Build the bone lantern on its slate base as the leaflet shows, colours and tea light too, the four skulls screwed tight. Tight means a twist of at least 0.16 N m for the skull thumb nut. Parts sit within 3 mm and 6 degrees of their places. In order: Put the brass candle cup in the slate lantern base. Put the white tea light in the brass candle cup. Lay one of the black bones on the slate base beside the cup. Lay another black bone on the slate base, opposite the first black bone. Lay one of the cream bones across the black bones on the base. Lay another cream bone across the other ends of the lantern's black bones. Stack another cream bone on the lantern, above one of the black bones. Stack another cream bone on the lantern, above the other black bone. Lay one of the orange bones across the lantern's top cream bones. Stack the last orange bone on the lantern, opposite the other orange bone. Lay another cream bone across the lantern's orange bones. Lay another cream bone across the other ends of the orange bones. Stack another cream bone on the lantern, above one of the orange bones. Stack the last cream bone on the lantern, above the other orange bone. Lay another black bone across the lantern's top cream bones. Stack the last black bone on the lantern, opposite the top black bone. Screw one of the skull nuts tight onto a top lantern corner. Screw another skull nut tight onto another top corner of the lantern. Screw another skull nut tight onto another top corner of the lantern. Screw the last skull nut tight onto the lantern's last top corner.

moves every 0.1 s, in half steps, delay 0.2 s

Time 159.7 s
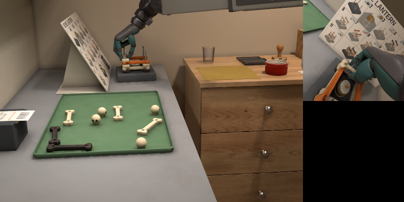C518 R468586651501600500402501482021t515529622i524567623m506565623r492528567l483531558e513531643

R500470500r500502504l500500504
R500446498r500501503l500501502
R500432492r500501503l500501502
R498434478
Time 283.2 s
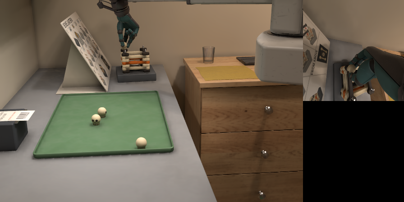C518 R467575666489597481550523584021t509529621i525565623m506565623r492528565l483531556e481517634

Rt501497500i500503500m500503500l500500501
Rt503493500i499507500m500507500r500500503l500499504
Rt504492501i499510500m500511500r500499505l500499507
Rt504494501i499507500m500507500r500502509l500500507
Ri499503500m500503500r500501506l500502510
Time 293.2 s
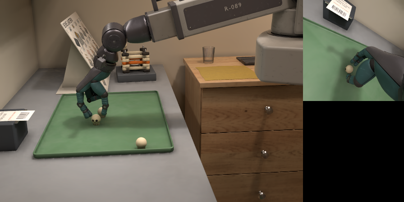C518 R456600518522597493407523530037t515522622i524574623m507573623r492531578l482532570e496538519

hold
hold
Rt500501500i500499500m500498500
Rt500505500i500496500m500495500
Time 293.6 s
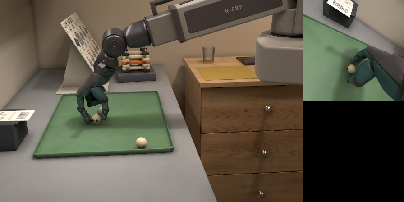C518 R456602518521597493407523530037t515522622i524574623m507573623r492531578l482532570e496539519

Rm500495500
Rm500495500
Rt500504500i500497500m500495500
Rt500504500i500497500m500495500
Rt500504500i500497500m500495500
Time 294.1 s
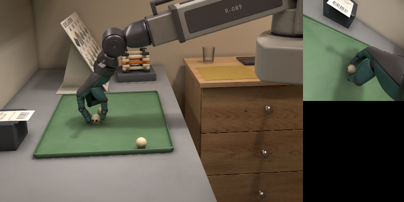C518 R456602518521597493407523530026t515526622i524570623m507567623r492531578l482532570e496539519

Rt500499500i500496500m500499500
hold
Ri500496500
Ri500496500
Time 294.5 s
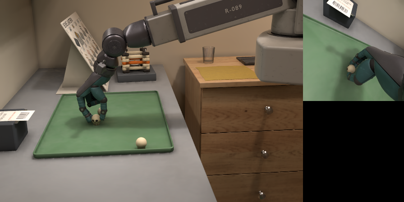C518 R456602518521597493407523530024t515527622i524566623m507565624r492531578l482532570e496539519

Rt500502500i500498500m500498500
Rt501507499m499496499l501500500
Rt501508498r500499496l501499497
Rt501507498l501499496
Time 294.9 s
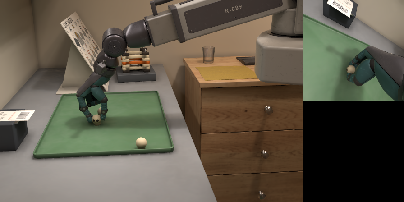C518 R456602518521597493407523530022t515526622i524564623m507564623r492531578l482532570e496539519

Rt501507498i499498499r500499496l501499496
Rt501508498i499497499m500496498r500499496l502499496
Rr500499496l502500496
Rr500499496l501500496
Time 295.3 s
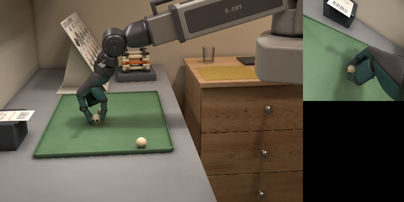C518 R456602518521597493407523530021t515528622i524565623m506564623r492530574l483531565e496539519

R500494502t500508498r500499496l501500497
R500472504i500496499r500499496l500500497
R500450506500498500500r500499496l500500497
R504438518500494500500r500500496
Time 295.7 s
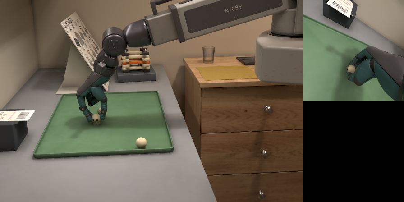C518 R456599518521597493407522530021t515528622i524565623m506563623r492529569l483531561e497537519

R507438534500486500500t501509497i499496499m500495498l501500498
R513450562500472500500t501510497r500500497
R518466590500458500500i499495499r500500497
R522474612500450500500
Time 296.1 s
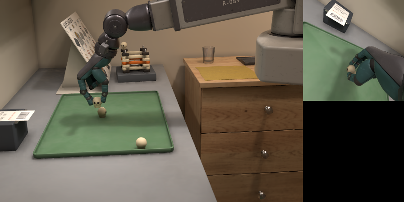C518 R458587525522597496404522519020t515528622i524564623m506563623r492528566l483531558e499527526

R522476624500446500500
R524474626500444500500
R526474628502442500500
R526476628502442500500
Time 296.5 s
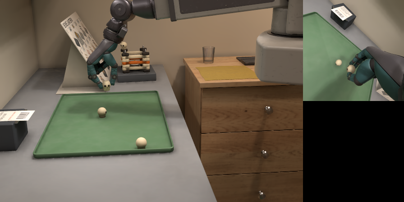C518 R464581553522598504405522477020t515528622i524564623m506563623r493528565l483531557e502523551

R524476626502442500500
R526476624502442498500
R526476626502442498500
R526476628502444498500
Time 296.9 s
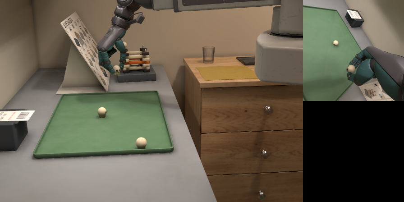C518 R469576576518598512420522444020t515528622i524564623m506563623r493528565l483531557e502519577

R526476624502444498500
R526476624502444498500
R524476624502444498500
R524476626504442498500
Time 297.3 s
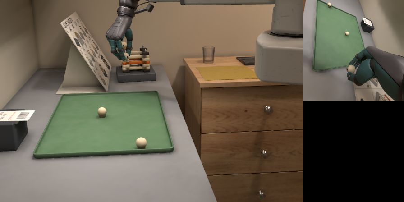C518 R474571603511598519450521416020t515528622i524564623m506563623r493528565l483531557e499514604

R526478626504442498500
R526482628502442498500
R526488628502442498500
R524496628504442496500
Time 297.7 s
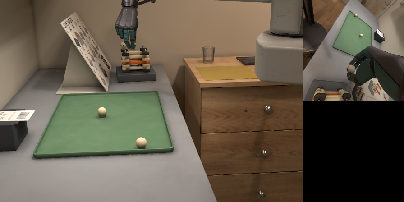C518 R480566630501598522488522403020t515528622i524564623m506563623r493528565l483531557e496510629

R524502626504444496500
R524506618504448498500
R520508604504454498500
R515510580504462498500
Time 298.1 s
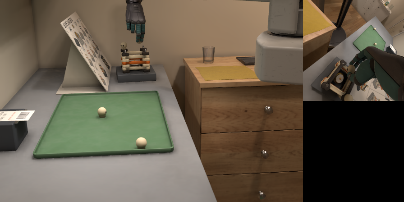C518 R486566659491598521531522408020t515528622i524564623m506563623r493528565l483531557e494510651

R509510556502474496500
R502506528502486496500
hold
hold
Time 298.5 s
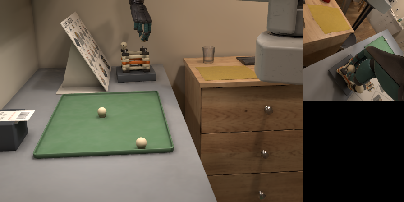C518 R488567669489598519547522414020t515528622i524564623m506563623r493528565l483531557e492511662

R498500500502500500500
R500502500t500510497r499501498
R500510498
R498518496502500500500
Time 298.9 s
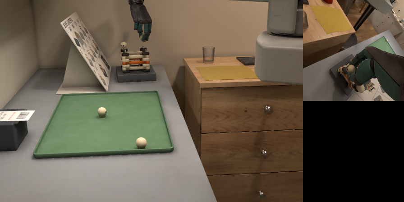C518 R488568669489597520547523414020t515528622i524564623m506563623r492529565l483531557e492511661

R498518496
R498512498
R498510500
R498510500
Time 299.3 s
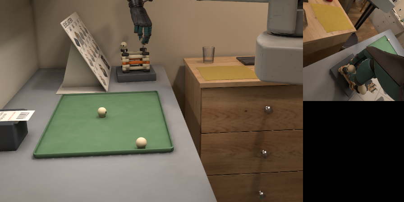C518 R488571668489597521547523415020t514528622i524564623m506564623r492529564l483531557e492514660

R500512500
R500510500
R500506500
hold
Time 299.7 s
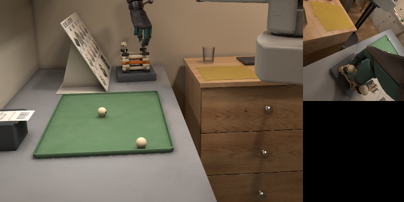C518 R488573668489597521547523415020t514528622i524564623m506564623r492529564l483531557e492516660

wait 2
R496500498500550502500
R494500500500600502500
R494500500498620502500
R494500502498624502500
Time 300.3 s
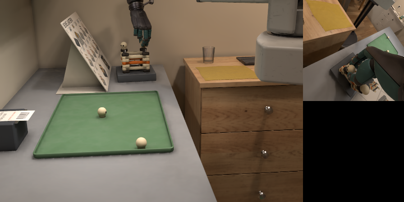C518 R487573668494597523525524406020t514528622i524564623m506563623r492529564l483531557e496516662

R494500502498624502500
R494500504498624502500
R496500504498622502500t503510498m500495499
R496500506500624502500
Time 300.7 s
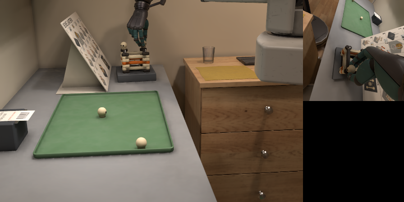C518 R487573668514597519443524421020t513528622i524564623m506564623r492529564l483531557e508516662

R498500506500624502500
R500500504500622502500
R500500504500624502500
R502500504500622500500
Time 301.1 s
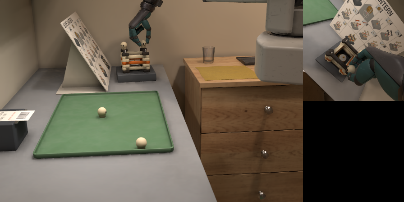C518 R487573669524597500403524496020t513528622i524564623m506564623r492529564l483531557e516516651

R502500504502622500500t504510497i499495499m500494498
R502502502502624500500
R504502502500622500500
R504502500500622500500
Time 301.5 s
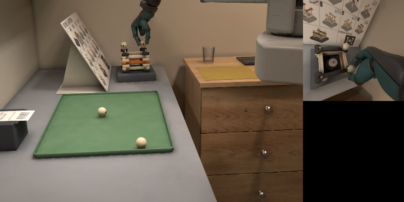C518 R487573669515597482436524573020t513529622i524564623m506564623r492529564l483531557e514516639

R504502500500624498500
R504502498500622498500
R502502496500622498500
R502502496498624498500
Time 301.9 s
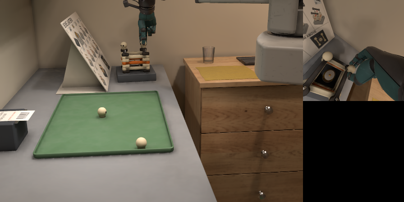C518 R488573669495597477517524596020t515529622i524564623m507564623r492529564l483531557e504516635

R502502496498622498500
R500502496498622498500
R498500494498622498500
R498500494496624498500
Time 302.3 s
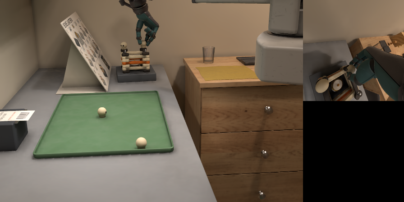C518 R488573669478597490585524546020t515528622i524564623m507564623r492529564l483531557e493516641

R498502496496622500500
R496500496496614500500
R498500498498574500500
R498500500498528500500
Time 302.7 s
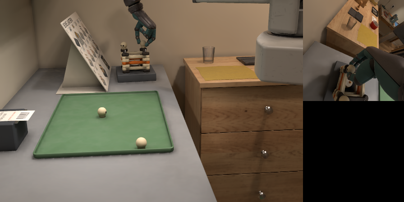C518 R488573668479597512586524454020t515528622i524564623m507563623r492529564l483531557e489516653

hold
hold
hold
hold
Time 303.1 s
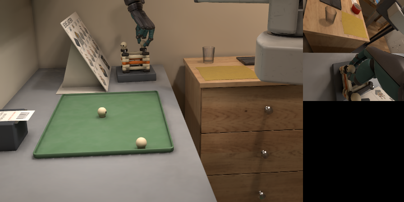C518 R488573668481597514579524444020t515528622i524564623m507563623r492529564l483531557e489516655

R500500500
R500502498
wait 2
Rt501508498i499496499m500497499
Rt500503500i500499500m500499500r500500499l500501500
Rt500499500i500501500m500501500r500500501l500500501
Rr499500500l500499500
R498500500500498500500i500501500m500501500r499500500l500499500
Rt500499500i500502500m500502500r500500499
Rt500497500i500503500m500503500
R500500500500492498500t500495500i500505500m500507500r500500503l501500502
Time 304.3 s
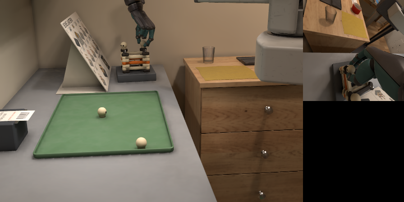C518 R488573668481597514580524444024t515526622i524565623m507564623r492529565l482530557e490516655

R500500502500452500500t500497500r500501507l500501508
R500500506502408500500t500500499i500503500r500501506l500501507
R500500506502384500500t500501500i500502500l500502510
R500500504502378498500t500501500r499501503
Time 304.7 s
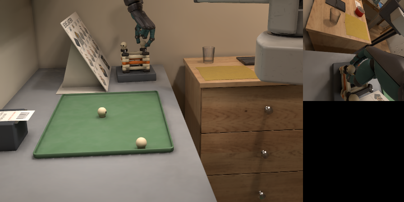C518 R488574668478597508590524465033t515522622i524570623m507571623r492529569l483530561e489516650

R498500504502376498500r499501503l500501506
R498498504504376500500r499501503
R496498504504378500500r500501503
R496498504502378500500l501501502
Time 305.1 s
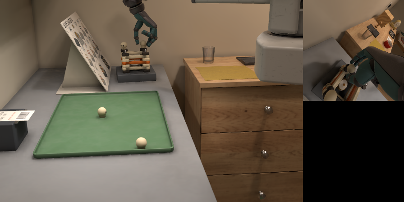C518 R488574669480597488585524548033t515523622i524571623m507571623r491531575l482532568e495516639

R496500502502378500500r500500502
R496500502502378502500
R496500500502380502500
R496498500502378502500
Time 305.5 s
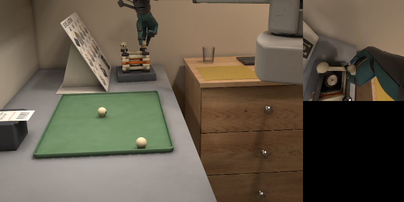C518 R487574668497597476515524596033t515523622i524571623m507571623r492531578l482532570e506516635

R496498500502378502500
R496498500502376502500
R496500500500378502500
R496500498500378502500
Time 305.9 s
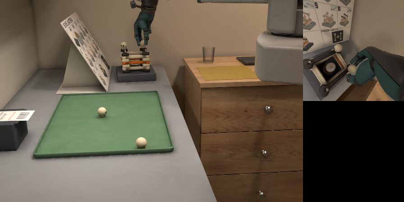C518 R487573668519597485427524564033t515523622i524571623m507571623r491531579l482532570e515516641

R498498496500376502500
R500498496498378502500
R500500498498378500500
R500500498500376500500
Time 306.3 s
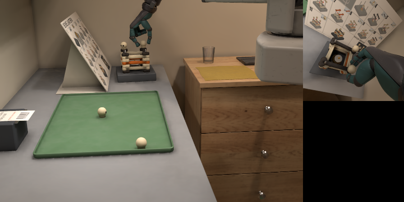C518 R487573668523597505404524484033t515523622i524571623m507571623r491531579l482532570e515516653

R500500496500378500500
R502500496498378498500
R504500498498378498500
R504498500500378498500
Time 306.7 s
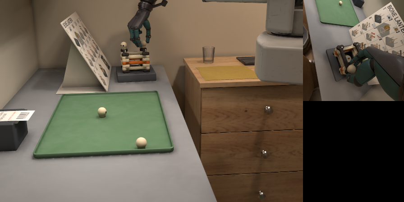C518 R487574668513597520444524421033t515523622i524571623m507571623r491531579l482532570e506516662

R502498500500378498500
R502500500500384498500t500502500m500497500
R500500500500428498500t500505500i500496500m500494500
R500500500500474498500t500505500
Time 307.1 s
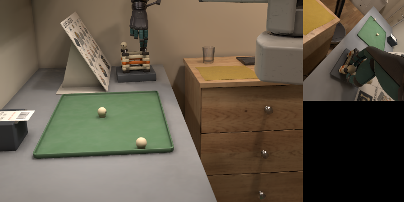C518 R487573668492597523527524407033t515523622i524571623m507571623r491531579l482532570e494516661

R500500500500496498500t500505500i500496500m500494500
R500500500t500499500i500496500m500494500
Rt500499500i500496500m500494500
Ri500496500m500499499
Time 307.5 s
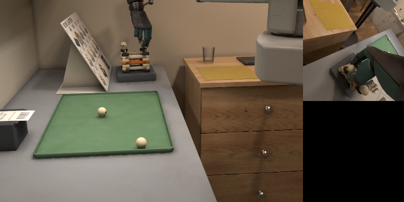C518 R487573668489597521546524414024t515527622i524567623m507564624r491531579l482532570e493516660

R498500500500502500500i500496500
Rt500503500i499500500m499496499r500500499
Rt501508498i499497499m499493498r500500498l500500499
R498500502500508500500t501510497i499496499m499492498r500499496l501499496
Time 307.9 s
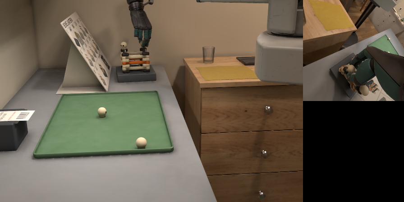C518 R487573668489597521545523414023t515525622i524564623m507564623r491531579l482532570e493516660

R498500500500548500500t501511497i499495499r500499496l502499496
R496500500500592500500i499494499m500492497r500499496l502499496
R496500502498616500500t501512497m500491497r500499496l502500496
R496500502498622502500t501513496i499493498r500499496l501499496
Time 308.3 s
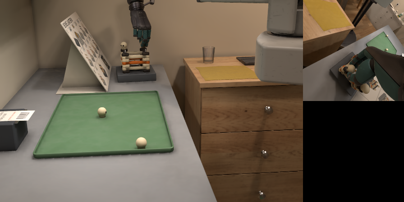C518 R487574668497597524515524404020t515528622i523564623m506562623r492530575l483531566e496516662

R496498502498624502500t502515495m500490496r500499496l501499496
R496498504498624502500i499493498r500499496l500499496
R498498504498624502500r500499496
R500498504500622502500r500499496l500500498
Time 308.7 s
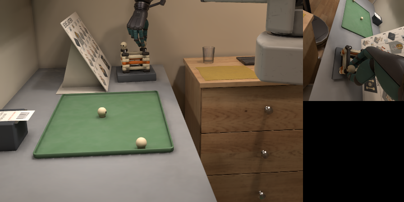C518 R487574668516597517434523428020t514528622i524563623m506562624r492529571l484530561e508516662

R500498504500624502500r500499496l500501498
R502498502500622500500
R504500502500624500500t504514496m499489495r500500496l500501498
R504500502500624500500
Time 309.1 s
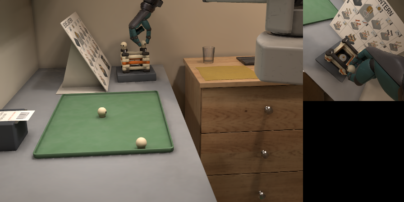C518 R487574669523597500403523496019t514529622i524564623m507563624r492528567l483530558e516516651

R504500500500624500500
R504500498502620500500
R504500498502622500500t503513496i499492498m500488495r500501498
R504500496500622500500
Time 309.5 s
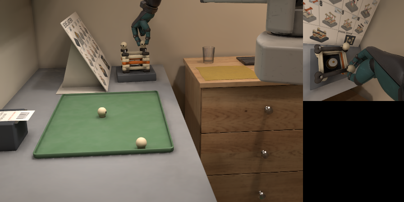C518 R487574669515597481437524573019t514529622i524564623m506563623r492528565l483531556e514516639

R504500496500624498500
R502500494500624498500
R502500494500622498500
R500500494498622498500
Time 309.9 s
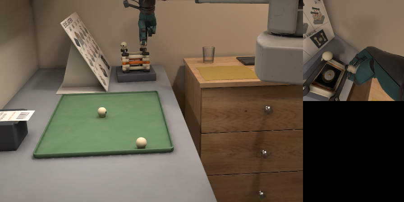C518 R488574669495597477518524596019t515529622i524565623m506563623r492529564l483531556e504516634

R500500494498622498500
R498500494498622498500
R498500494498622498500
R496500494496622500500t501512496l501500501
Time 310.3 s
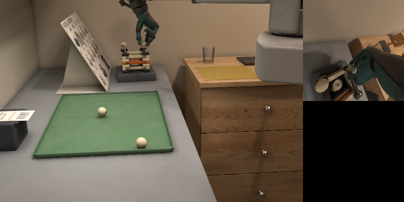C518 R488574669479597490586524546019t516529622i524565623m506562623r492529564l483531556e493516641

R496500496496622500500
R496500496496614500500
R496498498498574498500
R498498500498528498500
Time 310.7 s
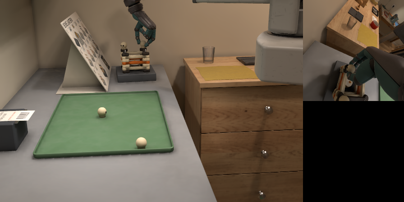C518 R488574668479597512585524454019t516528622i524564623m506562623r492529564l483531556e489516653

hold
hold
Rt500510497i499494499m499492497
R498500500500498502500t500503499i500498500m500497499r500500499
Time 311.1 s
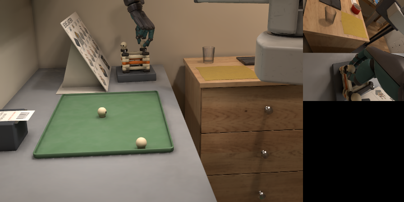C518 R488574668482597514579523444019t516528622i524564623m506562623r492529564l483531556e489517655

Rt500499500i500501500m500501500r500500499l499500500
R498500500500490500500r499500500l499500500
R500500502500450500500t500499500i500501500m500501500r499500500l501500500
R500500504502408500500t500499500i500501500r500500501l501500500
R502500506502386500500t500497500i500503500m500503500r501500500
